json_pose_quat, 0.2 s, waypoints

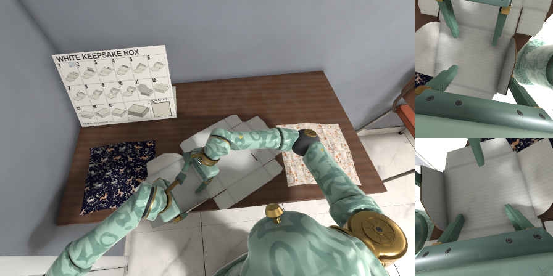R 527 42 18, -6 58 -81, 100 9 0, 89. L 475 124 63, 15 -24 -96, -99 -8 -14, 110. Base. Camera 270 90 764, 45 -21 -87, -46 -89 -2
{"right": {"position": [0.527, 0.042, 0.018], "rotation": [0.226, -0.640, -0.704, -0.206], "gripper": 0.089}, "left": {"position": [0.475, 0.124, 0.063], "rotation": [0.036, 0.722, -0.677, 0.140], "gripper": 0.110}, "base": [0.000, 0.000, 0.000]}

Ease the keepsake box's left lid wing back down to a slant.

{"right": {"position": [0.527, 0.042, 0.007], "rotation": [0.224, -0.645, -0.703, -0.199]}, "left": {"position": [0.457, 0.123, 0.064], "rotation": [0.037, 0.722, -0.677, 0.139]}, "base": [0.000, 0.000, 0.001]}
